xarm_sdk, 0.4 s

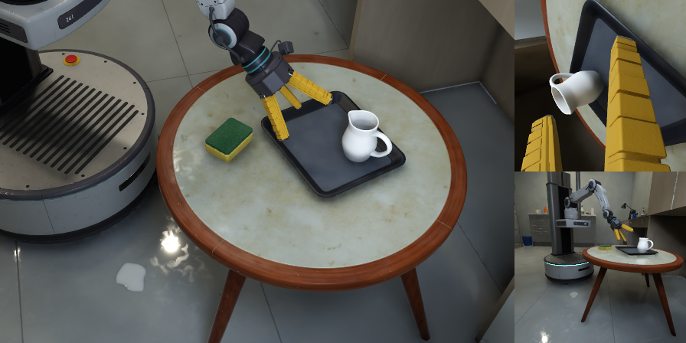R 704 69 519, 71 8 -70, -67 -21 -71, 100. Camera 1043 -841 1438, -29 59 -75, 88 47 3
arm.set_servo_cartesian([704.1, 68.9, 519.3, -134.4, -5.9, -78.2])
arm.set_gripper_position(847)

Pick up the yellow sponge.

arm.set_servo_cartesian([606.1, 16.3, 493.7, -165.9, -4.6, -70.6])
